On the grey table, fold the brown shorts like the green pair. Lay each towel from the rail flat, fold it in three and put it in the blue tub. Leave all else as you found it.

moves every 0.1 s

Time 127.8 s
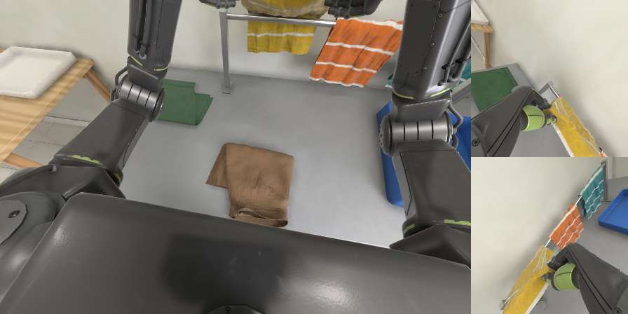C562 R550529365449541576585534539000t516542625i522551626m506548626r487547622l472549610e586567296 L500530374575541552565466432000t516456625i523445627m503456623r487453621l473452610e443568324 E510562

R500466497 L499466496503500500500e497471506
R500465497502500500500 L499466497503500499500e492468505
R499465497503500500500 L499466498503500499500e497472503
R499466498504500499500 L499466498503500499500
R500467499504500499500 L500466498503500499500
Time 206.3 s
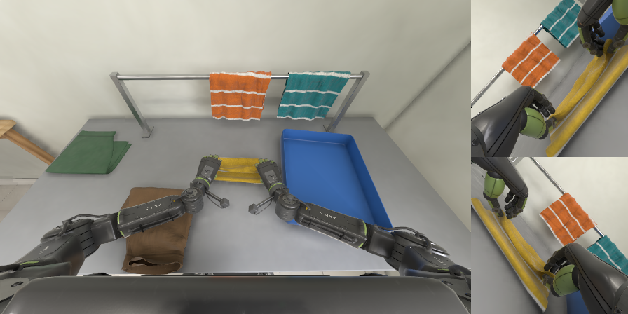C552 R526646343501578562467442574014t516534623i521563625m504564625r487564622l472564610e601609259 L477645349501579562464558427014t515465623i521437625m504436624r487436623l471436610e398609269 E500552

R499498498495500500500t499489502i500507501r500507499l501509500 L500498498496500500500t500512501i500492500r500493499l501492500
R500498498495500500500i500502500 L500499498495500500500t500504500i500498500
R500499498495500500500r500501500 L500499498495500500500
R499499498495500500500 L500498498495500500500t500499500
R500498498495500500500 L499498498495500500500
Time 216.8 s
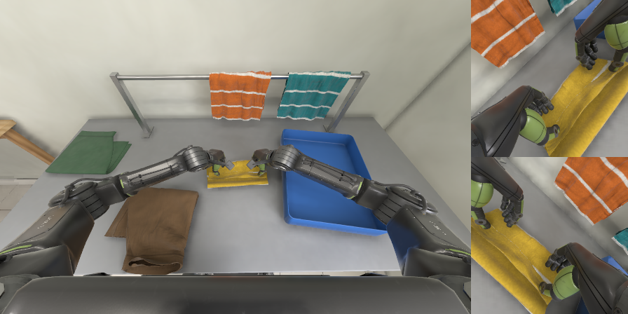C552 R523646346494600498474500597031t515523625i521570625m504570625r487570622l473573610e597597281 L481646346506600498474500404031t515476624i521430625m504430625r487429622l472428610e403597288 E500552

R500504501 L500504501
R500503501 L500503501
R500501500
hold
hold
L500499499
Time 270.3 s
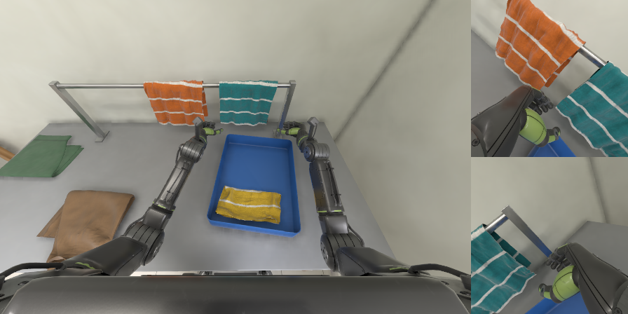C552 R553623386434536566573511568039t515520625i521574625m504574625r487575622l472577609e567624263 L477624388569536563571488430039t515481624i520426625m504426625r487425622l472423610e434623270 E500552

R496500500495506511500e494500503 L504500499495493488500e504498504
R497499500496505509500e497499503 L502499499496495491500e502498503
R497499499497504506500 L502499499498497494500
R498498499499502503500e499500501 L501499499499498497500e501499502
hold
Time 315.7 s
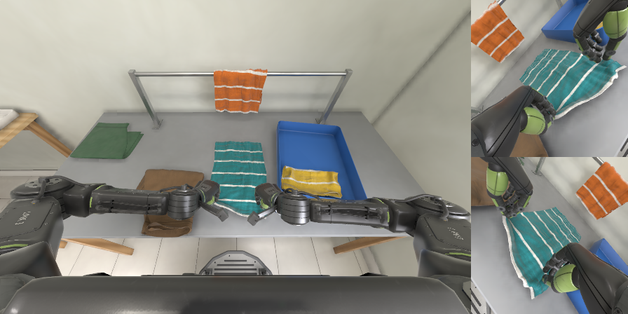C552 R522648307500600499468501595007t515536625i521558626m504559626r487558622l472560609e606593274 L476647311499600498464498407000t515452621i522445625m504444624r488448622l472446609e392587286 E500552

R499503495501500501500t500489500m500510500r500509500l500508500
R500504495502500501500t500490500i500510500m500509500r500506500l500509500
R500505495502500500500t500493500i500508500m500508500r500508499l501508500
R499505495502500500500t500495500m500505500r500507500l500506500
R499504496t500493500i500506500m500506500r500508500l500507500
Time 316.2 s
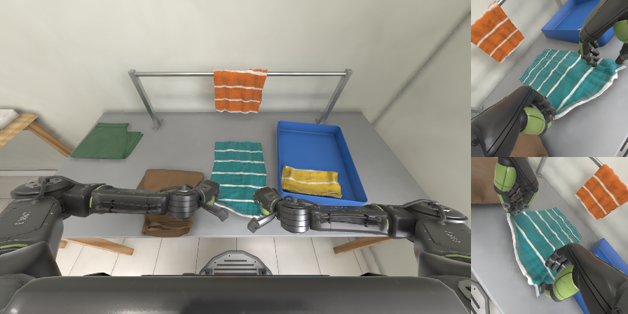C552 R522651305500600502468498595034t515522625i521572626m504572625r487572622l472574609e606595272 L476647311499600498464498407000t515452621i522445625m504444624r488448622l472446609e392587286 E500552

R499505496501500501500t500499500i500501500m500501500r500502500l500501500
R499505496t500496500i500504500m500504500r500504500l500504500
R500505497501500500500
R500505498
R499505497
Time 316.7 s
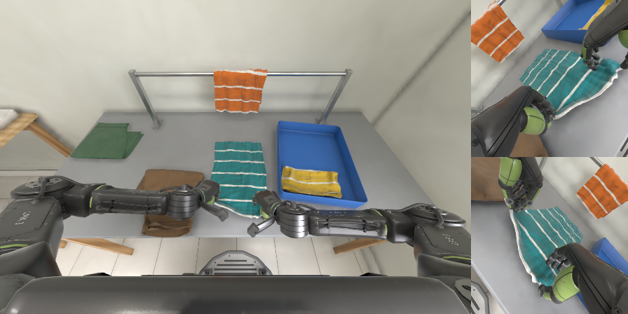C552 R522654304499600503468497595043t515518625i521576626m503576626r487577622l472578610e606597270 L476647311499600498464498407000t515452621i522445625m504444624r488448622l472446609e392587286 E500552

R499504498
R500503499
R500501499
hold
hold
R500502499
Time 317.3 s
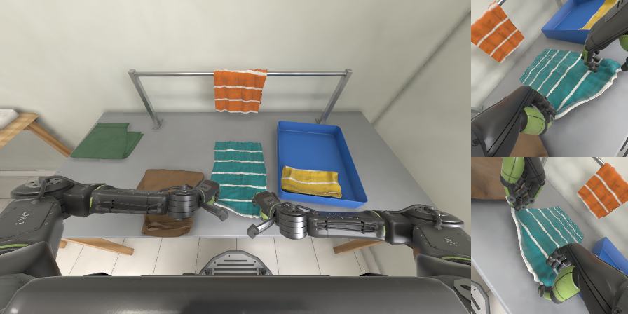C552 R522655304499600503467496594043t515518625i521576626m503576626r487577622l472579610e606598270 L476647311499600498464498407000t515452621i522445625m504444624r488448622l472446609e392587286 E500552

R500504499
R500505499
R500505499
R500505499
R500505499
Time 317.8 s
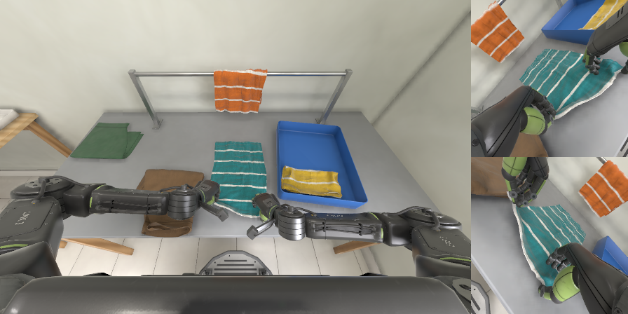C552 R522659304499600503467497594043t515518625i521576626m503576626r487577622l472579610e606599269 L476647311499600498464498407000t515452621i522445625m504444624r488448622l472446609e392587286 E500552

hold
hold
hold
R500500500
R500501500
R500502499
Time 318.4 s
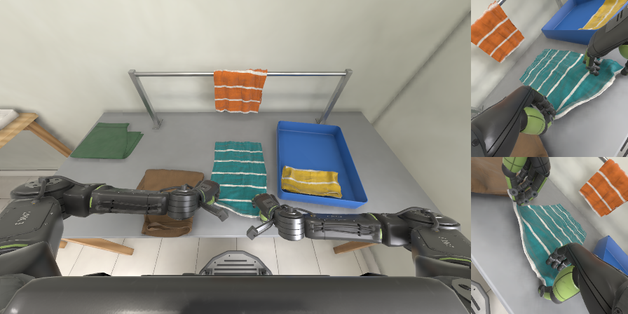C552 R522660304499600503467496594043t514518625i521576626m503576626r487577622l472579610e605599269 L476647311499600498464498407000t515452621i522445625m504444624r488448622l472446609e392587286 E500552

R500502499
R500503499
hold
Rt501500500
R501502499t502500500
hold
hold
Rt502500500
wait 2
R500502499500500500500
R500502499498500499500
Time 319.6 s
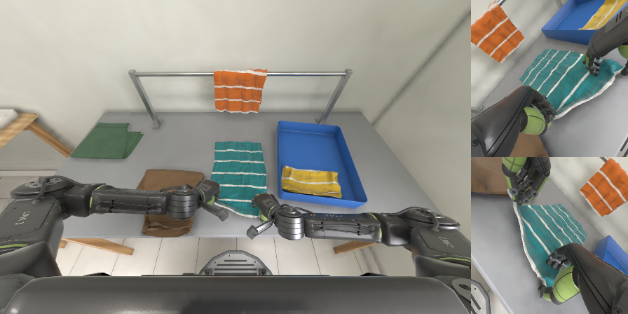C552 R522660304499600502467497594044t515517624i521576626m504576625r487577622l472579610e605599269 L476647311499600498464498407000t515452621i522445625m504444624r488448622l472446609e392587286 E500552

hold
Rm501500500
Rt499500500
hold
Ri500500499
hold
Rt499500500
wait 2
Ri500500501m500501501
R500503499
Rt499504500i500499500m500499500r500495500l500495500
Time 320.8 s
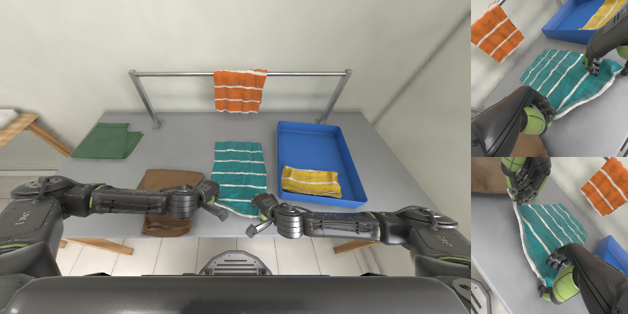C552 R521660304500600502467498594043t515517624i521575625m504575625r487577622l472578610e605599270 L476647311499600498464498407000t515452621i522445625m504444624r488448622l472446609e392587286 E500552

R501503498t500514498i500494499m500497500r500494500
R501502498t501523495i500490498m500495499l501495500
Rt502523494i500489498m500494499r500497500l501497500
Rt502516496i500491499m500493499r500496500l500496500
R500502498t501508498i499493499m500494500r500495500l500495500
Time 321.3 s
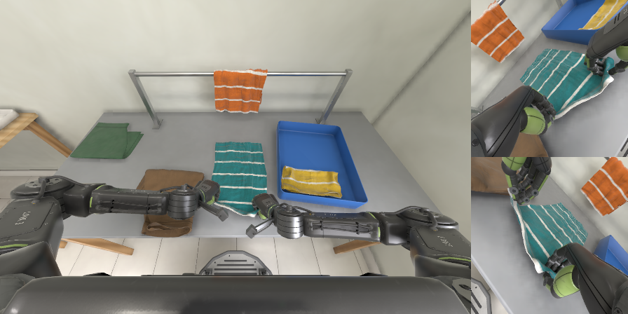C552 R522660304500600502467498594007t517543619i521563623m504567623r487569622l472571610e605599269 L477647311499600498464498407000t515452621i522445625m504444624r488448622l472446609e392587286 E500552

Rt500505499i499494499m500495500r500495500l500495500
R501502498500500500500i500495499m500495500r500495500l500495500
Rt500504499i500496499m500496500r500496500l500496500
R501502498500500500500i500496499m500497500r500496500l500496500
Rt500505499i500495499m500498500r500497500
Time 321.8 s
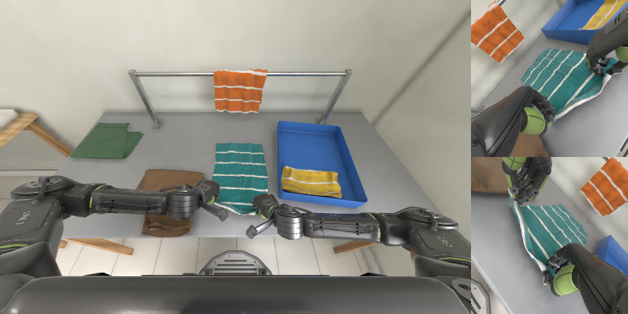C552 R521661304499600502467497594000t517545619i521559623m504561623r487562622l472564610e605599269 L477647311499600498464498407000t515452621i522445625m504444624r488448622l472446609e392587286 E500552

R501503498500500500500t500505499m500498500l500497500
Rt500506498i500494499m500497500r500498500
R501503498500501500500i500494499r500498500l500498500
Rt500507498i500493499m500497500r500498500
Rt500508497i500493498m500496499r500498500l500498500
R501503498t500509497i500492498r500498500
Rm500496499r500498500l500498500
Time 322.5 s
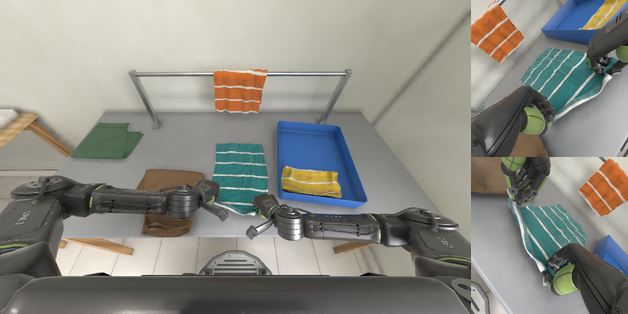C552 R521660304499600504468496595000t517545620i521558624m504560624r487557622l472559610e605600269 L476647311499600498464498407000t515452621i522445625m504444624r488448622l472446609e392587286 E500552

R500502498500500500500
Rt500510496m500495499r500499500
Ri499491497r500499500l500499500
Rt500511496
Rr500499500
Ri500490497r500499500l500499500
R501503498t500511495m500495498
R501501498r500499500
R501498498499500499500t500512495l501499500 L500498500501500500500
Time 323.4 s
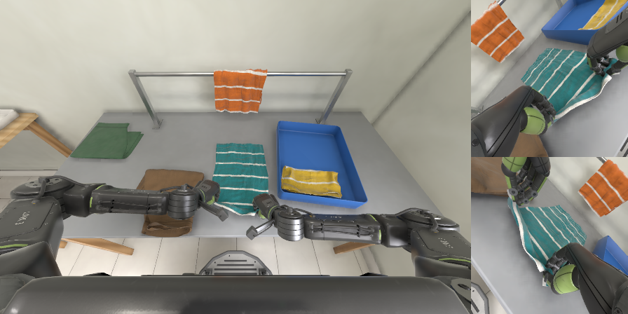C552 R521660304499600504468496595000t517545621i521559625m504558624r487555622l472557610e605600268 L476647311499600498464498407000t515452621i522445625m504444624r488448622l472446609e392587286 E500552

R500493499m501495498r500499500 L499497500502500500500
R500487501499499499500i499489496 L499496500502500499500
R500482503499499499500m501495498 L500496501
R500480505498500499500t500512495l500499500 L500495502
R501481507 L500494504
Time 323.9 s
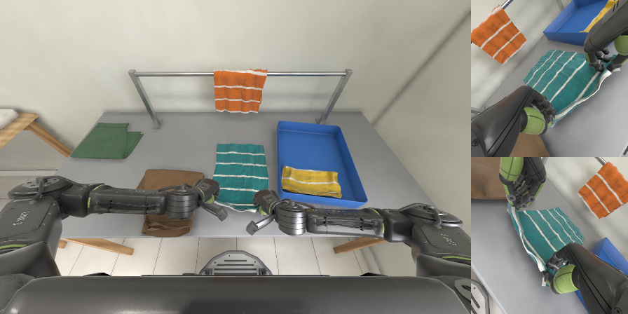C552 R522653305500600501467499594000t517545621i521559625m504558624r487554622l473556610e606597271 L476646312500600500464500407000t515452621i522445625m504444624r488448622l472446609e391587286 E500552

R501481509497500500500 L500493505499500500500
R501482511497500500500 L501493505498500500500
R501484511497500500500m500494498 L501493506497500500500
R501486513496500500500e500488512 L500493509496500500500
R501488515496500500500r500499500e499487513 L500492513496500500500
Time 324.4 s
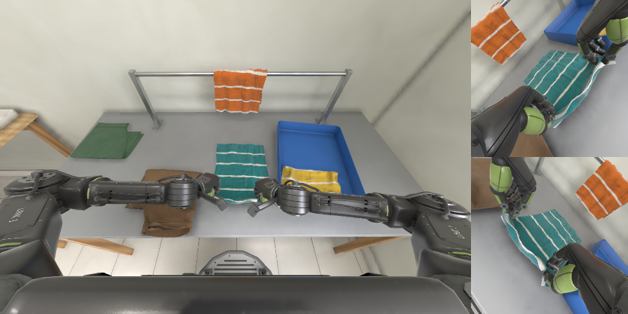C552 R522644311500600495467505594000t517545621i521559625m504557625r487554622l473555610e606591276 L477642315500600496464496407000t515452621i522445625m504444624r488448622l472446609e391584288 E500552

R500489516496500500500t500513494i500488496 L501492515497500500500
R500491516497500500500 L501493515497500500500
R500493514498500500500 L500493514497500500500
R501495510498500500500l500499500 L500494510498500500500
R501497506 L501496506499500500500
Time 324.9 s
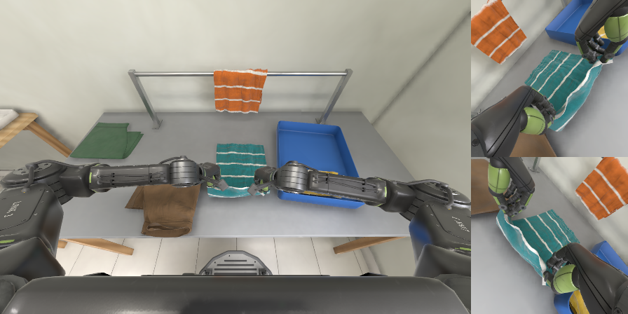C552 R523640319500599489467510594000t517545621i522558625m504555624r487553622l473555610e605587281 L477639323500599490464491407000t515452621i522445625m504444624r488448622l472446609e393580291 E500552

hold
R500499500500500500500
hold
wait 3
L499500499
hold
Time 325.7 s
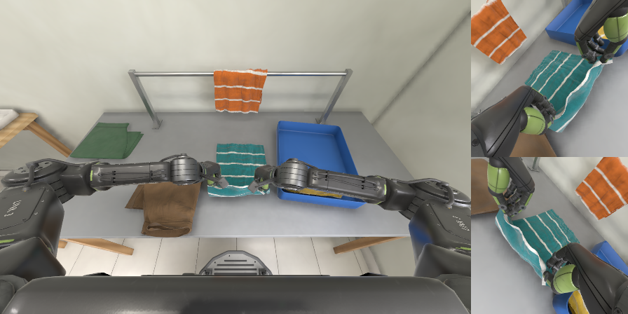C552 R523640320500599489467511594000t517545621i522558625m504555624r487553622l473554610e605587281 L477639324500599490464490407000t515452621i522445625m504444624r488448622l472446609e393579291 E500552

hold
hold
R500498503499500500500 L500498503499500500500
R501496507498500500500 L501497509498500500500
R501494513497500500500 L502497514497500500500
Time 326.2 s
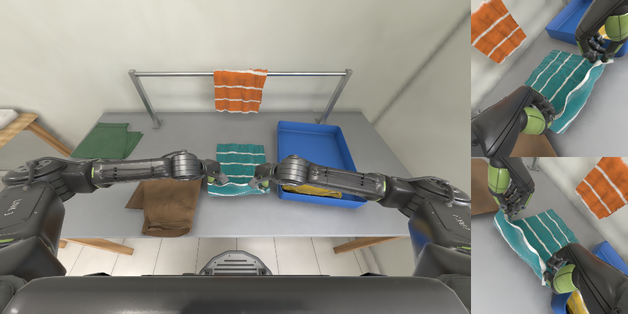C552 R523639323500599487467513594000t517545621i522558625m504555624r487553622l473554610e605586282 L477638327500599487464488407000t515452621i522445625m504444624r488448622l472446609e393579292 E500552

R501494517497500500500 L502497518496500500500e508492510
R502495520496500501500 L503498521495500500500
R503497521495500501500 L503499523495500500500
R503500523495500500500 L503501524495500500500
R503502523496500500500 L503502524495500500500
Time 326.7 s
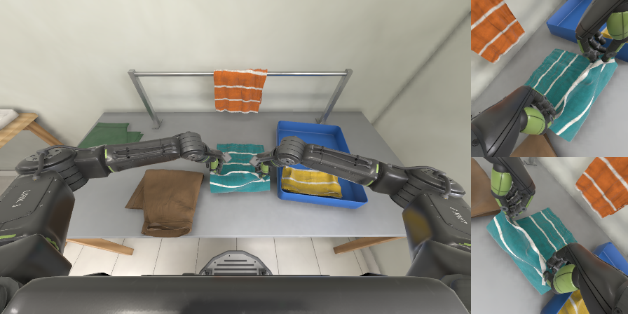C552 R525638334500598478467521592000t517545621i522558625m504555624r487553622l473554610e602584286 L479639339499597477464479409000t515452621i522445625m504444624r488448622l472446609e399576297 E500552

R503505523496500500500 L503505523495500500500
R503507523495500500500e489497511 L503507523496500500500
R503509522495500500500e488497511 L503509522496500500500
R503510521496500500500 L503510521496500500500
R503512520496500500500 L503512519496500500500
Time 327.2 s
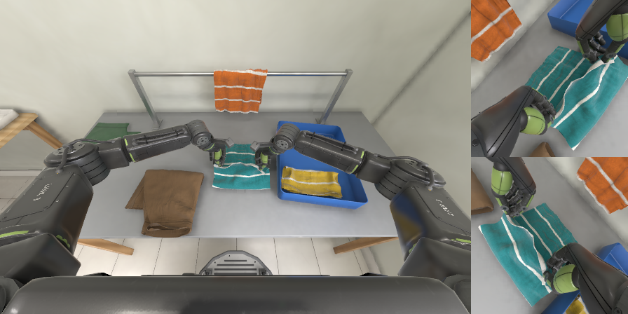C552 R527644346499595469467529590000t517545621i522558625m504555624r487553622l473554610e596583292 L481644351499595468464470412000t515452621i522445625m504444624r488448622l472446609e408577302 E500552

R503514519496500500500 L503514518496500500500
R503516517496500500500r500499500 L502516517496500500500
R503517515496501500500 L502517515496499500500
R502517513497501500500 L502517513497500500500
R501515510497500500500 L502515510498500500500
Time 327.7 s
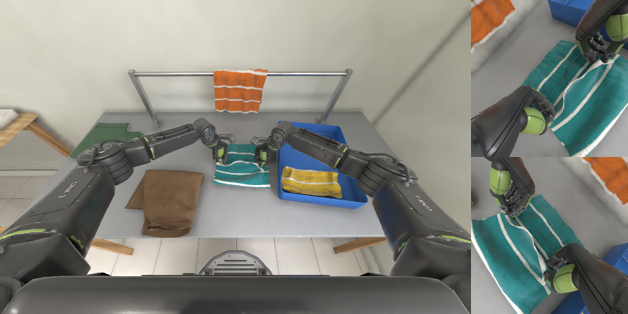C552 R528653355499592461467537587000t517545621i522558625m504555624r487552622l473554610e587586296 L482653360499592461464463414000t515452621i522445625m504444624r488448622l472446609e419581305 E500552

R501512506 L501512506498500500500
R500508503 L500509503
R500504501500500499500
L500500499
hold
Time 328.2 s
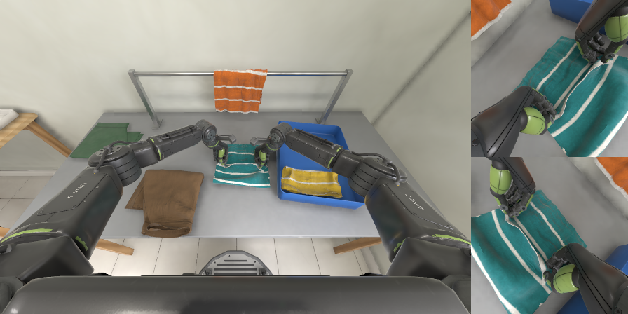C552 R529657357500591459467538586000t517545621i522558625m504555624r488552622l473554610e583587297 L483657361499591459464462415000t515452621i522445625m504444624r488448622l472446609e424583306 E500552

hold
hold
R500499498 L499500497499500500500
R500499496499500500500 L499500496
R500499495498500500500 L500499495499500500500
R500499496498500500500 L500499495498500500500
